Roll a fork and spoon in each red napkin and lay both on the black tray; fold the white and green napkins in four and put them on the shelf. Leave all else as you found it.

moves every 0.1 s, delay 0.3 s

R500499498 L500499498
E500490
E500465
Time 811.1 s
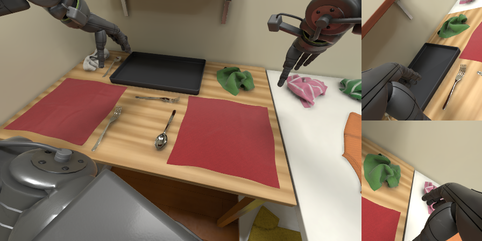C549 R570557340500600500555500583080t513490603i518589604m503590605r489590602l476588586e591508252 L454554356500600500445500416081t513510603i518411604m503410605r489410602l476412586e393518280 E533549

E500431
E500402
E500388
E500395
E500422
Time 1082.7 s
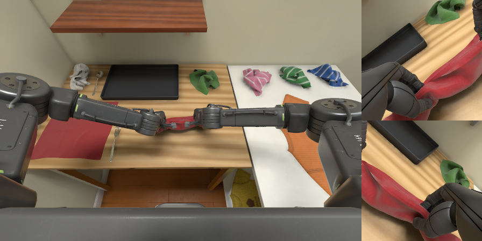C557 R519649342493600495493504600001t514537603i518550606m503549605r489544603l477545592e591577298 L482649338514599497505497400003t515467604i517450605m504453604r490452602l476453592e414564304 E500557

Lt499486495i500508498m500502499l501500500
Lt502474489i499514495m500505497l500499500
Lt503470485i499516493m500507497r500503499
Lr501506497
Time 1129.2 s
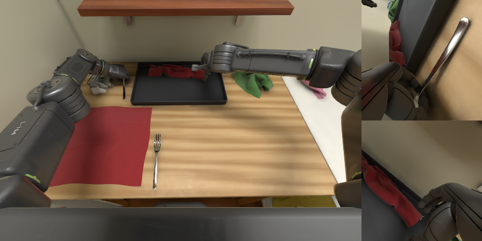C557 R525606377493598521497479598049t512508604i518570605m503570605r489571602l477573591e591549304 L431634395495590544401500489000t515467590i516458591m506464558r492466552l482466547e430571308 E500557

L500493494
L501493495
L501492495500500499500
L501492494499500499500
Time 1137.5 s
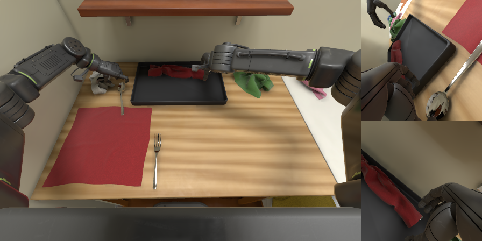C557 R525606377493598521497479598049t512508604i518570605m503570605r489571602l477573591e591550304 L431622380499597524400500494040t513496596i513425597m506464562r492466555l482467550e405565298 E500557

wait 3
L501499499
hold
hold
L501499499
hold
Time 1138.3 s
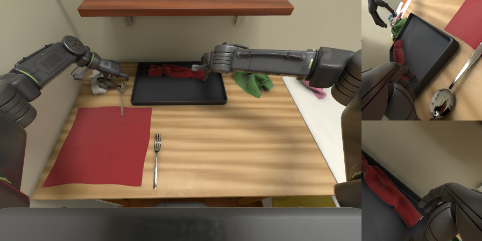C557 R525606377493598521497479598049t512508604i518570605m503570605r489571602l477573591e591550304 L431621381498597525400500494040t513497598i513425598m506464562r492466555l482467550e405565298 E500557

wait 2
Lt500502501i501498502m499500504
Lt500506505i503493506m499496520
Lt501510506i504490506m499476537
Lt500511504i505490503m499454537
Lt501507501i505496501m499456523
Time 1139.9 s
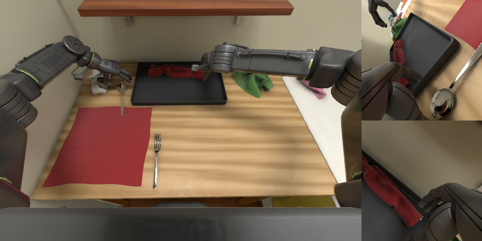C557 R525606377493598521497479598049t512508604i518570605m503570605r489571602l477573591e591550304 L431621381498597525400500494081t513509603i519411604m506411605r492466555l482467550e405565298 E500557

L501502498500495500500t500497501i500502501m500502500
L501502498499495500500t500503499i501497499m500501500r500500501l500500501
L501502499499495500500t500499499i501501499m500505500e501497500
L500502499499495500500i501506499m500504500
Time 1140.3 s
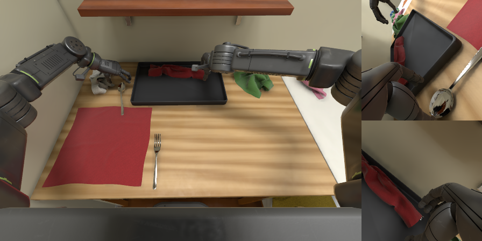C557 R525606377493598521497479598049t512508604i518570605m503570605r489571602l477573591e591550304 L432622381497597524401500488072t513502605i519419607m505417605r491466555l482467550e405565298 E500557

L500502499500495500500t500498499m500505500
L500503499500496500500t500497500i500503498m500505500
L501504498499497500500t500495500i500499499
L501504498499498500500t500495500i500503500m500505500
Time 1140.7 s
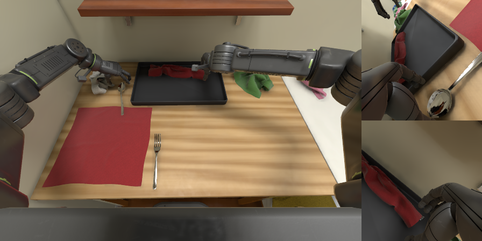C557 R525606377493598521497479598049t512508604i518570605m503570605r489571602l477573591e591550304 L432623381496597523402500482066t513501605i520424607m505420605r492466556l482468550e404564297 E500557

L501504499500498500500t500496500m500504500
L501506499t500497500i500502500m500502500
L501507499t500491500i500504500m500505499r500500498l500499498
L501510498t500499500i500499500m500501500r499500500l501500500
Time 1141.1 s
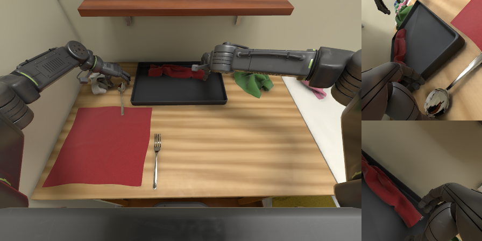C557 R525606377493598521497479598049t512508604i518570605m503570605r489571602l477573591e591550304 L432625381495597522402500480058t513496605i520426606m505426605r492466556l482468550e404565297 E500557

L501511498t500493500i500503500m500504500r500500499l501500499
L501511498t500503500i500500499m500499501r500500501l500500501
L501508499t500502500i500501500m500499500
Li500499500
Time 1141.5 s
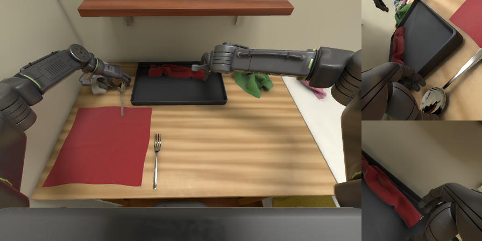C557 R525606377493598521497479598049t512508604i518570605m503570605r489571602l477573591e591550304 L432629381495597522402500479050t513491605i520428606m505429605r491466555l482467550e405567297 E500557

hold
hold
L501499498t500498500i500502500m500503500
Lt500496500i500504500m500505500
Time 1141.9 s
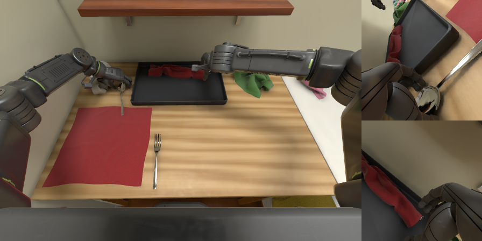C557 R525606377493598521497479598049t512508604i518570605m503570605r489571602l477573591e591550304 L432631381495597522402500479052t513493605i520428605m505428605r492466555l482467550e406568298 E500557

Lt500495500i500504500m500505500
Lt500496500i500505500m500505500
Lt500496500i500505500m500505500
Lt500496500i500505500m500505500
Lt500496500i500506500m500505500
Lt500496500i500506500m500505500
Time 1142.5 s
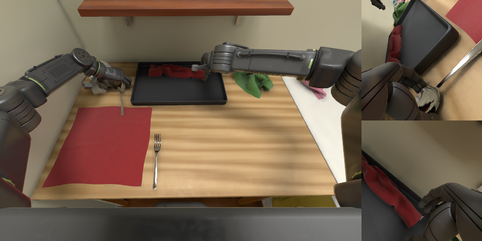C557 R525606377493598521497479598049t512508604i518570605m503570605r489571602l477573591e591550304 L432631381495597522402500479043t513488605i520433606m505434605r492466555l482467550e406568298 E500557

Lt500495500i500506500m500505500
Lt500495500i500506500m500505500
Lt500495500i500506500m500505500
Lt500495500i500506500m500505500
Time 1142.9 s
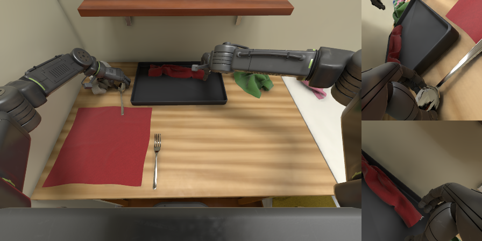C557 R525606377493598521497479598049t512508604i518570605m503570605r489571602l477573591e591550304 L432631381495597522402500479031t513484605i520441606m505441605r492466555l482467550e406568298 E500557

Lt500497500i500506500m500506500
Lt500500499i500506500m500506500
Li500506500m500506500
Li500507500m500506500
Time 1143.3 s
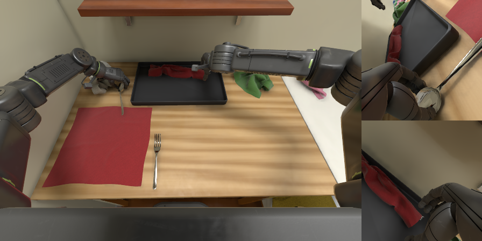C557 R525606377493598521497479598049t512508604i518570605m503570605r489571602l477573591e591550304 L432631381495597522402500479019t513478605i520448606m505446606r492466555l482467550e406568298 E500557

Lt500501500i500506499m500506499
Lt500499500i499503499m500502499
Lt500492499i499505498m500503498r500500499l501500499
Lt500497500i500501500m500502500r500501500l501500500
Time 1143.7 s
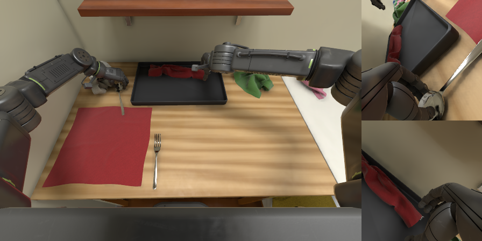C557 R525606377493598521497479598049t512508604i518570605m503570605r489571602l477573591e591550304 L432631381495597522402500479013t513479604i520454606m505453606r492466555l482467550e406568298 E500557

Lt500495501i500500501
Lt500496501
Lt500495500
Lt500492500r500499500
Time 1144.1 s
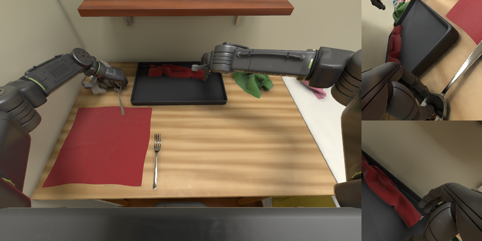C557 R525606377493598521497479598049t512508604i518570605m503570605r489571602l477573591e591550304 L432631381495597522402500479006t513476604i520458605m505457605r492467555l482467550e406568298 E500557

Lt500491500
hold
Lt501491498i500503499
Lt501487496i499507498m499505498r500500499l500500499
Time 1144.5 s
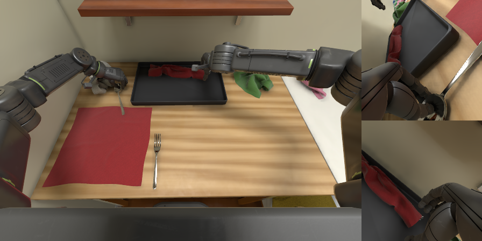C557 R525606377493598521497479598049t512508604i518570605m503570605r489571602l477573591e591550304 L432631381495597522402500479004t512473606i520457606m505457605r492467556l483467550e405568298 E500557

Lt502482493i497510496m499508496r500500497l500500498
Lt503479491i496512495m499510494
Lt503481492l500500498
Lr500500498l501500498
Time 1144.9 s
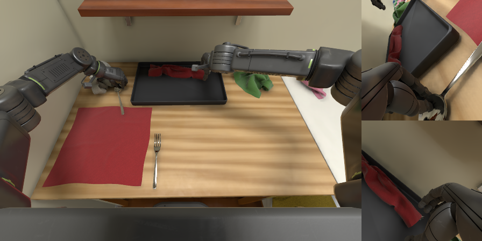C557 R525606377493598521497479598049t512508604i518570605m503570605r489571602l477573591e591550304 L432630381495597522402500479000t512470606i521457606m505457606r492466555l483467550e405568298 E500557

Lr500500498
Lr500500498l500500498
hold
Lr500500498l500500498
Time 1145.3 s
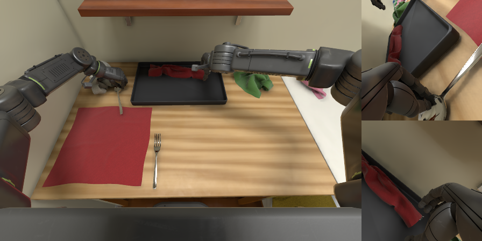C557 R525606377493598521497479598049t512508604i518570605m503570605r489571602l477573591e591550304 L432630381495597522402500479000t511468605i520458605m505457605r492466552l483467547e405568298 E500557

hold
L500501499
L500500499t504482493r500499498l500499499
L500499499
L499498499
L499497498
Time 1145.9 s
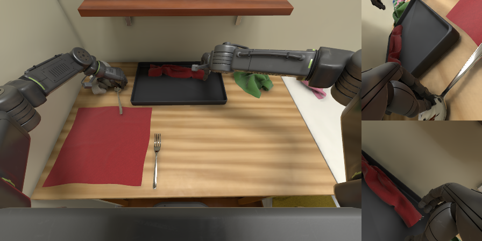C557 R525606377493598521497479598049t512508604i518570605m503570605r489571602l477573591e591550304 L432630381495597522402500479000t511468605i520458605m505457605r492466549l482467544e406568298 E500557

L499495498r499499499l500499499
L500494498
L500492499t502488495i498507497m499507496
L500491498t503488496r500499499
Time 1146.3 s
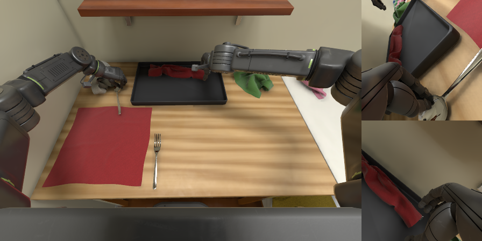C557 R525606377493598521497479598049t512508604i518570605m503570605r489571602l477573591e591550304 L431630381495597522402500479000t512468605i520460605m505458605r492465548l482466544e405567297 E500557

L500490498m500506497
L500489498t503486495
L500489498
L500490498
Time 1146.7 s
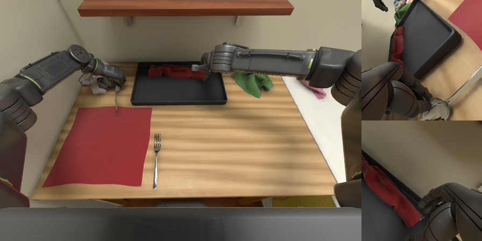C557 R525606377493598521497479598049t512508604i518570605m503570605r489571602l477573591e591550304 L431627381495597522402500479000t512469605i520460605m504459604r492464547l482465543e404566297 E500557

L500493497
L500495498
hold
hold
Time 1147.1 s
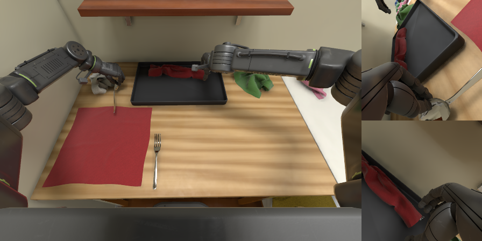C557 R525606377493598521497479598049t512508604i518570605m503570605r489571602l477573591e591550304 L431624381495597522402500479000t512469605i520460605m506459604r492464547l482465543e403565296 E500557

hold
L501498498
R501494499e498494501 L501494498e503493503
R501486499e498486501 L501486498e504485503
R500477499e498477501 L501477499e504477503
R500473498e498474501 L501472498e504475503
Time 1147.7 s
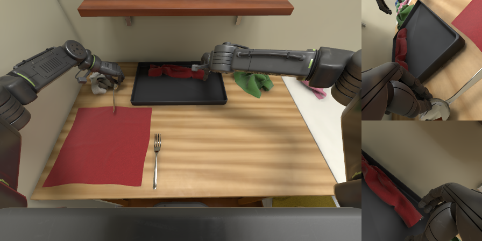C557 R525606377493598521497479598049t512508604i518570605m503570605r489571602l477573591e591549304 L431624381495597522402500479000t512469605i520460605m506459604r492464547l482465543e402564296 E500557

R500474498e498475501 L501473498e504475503
R501480499e498481501 L500479498e503482503
R501489499 Le503490503
hold
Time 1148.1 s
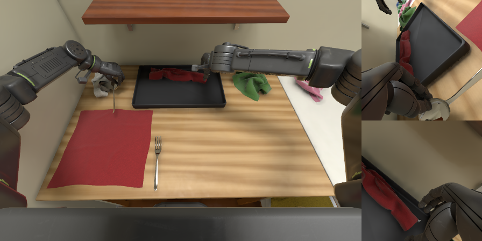C557 R525606377493598521497479598049t512508604i518570605m503570605r489571602l477573591e591548304 L431624381495597522402500479000t512469605i520460605m506459604r492464547l482465543e402563296 E500557

hold
hold
hold
B498499500
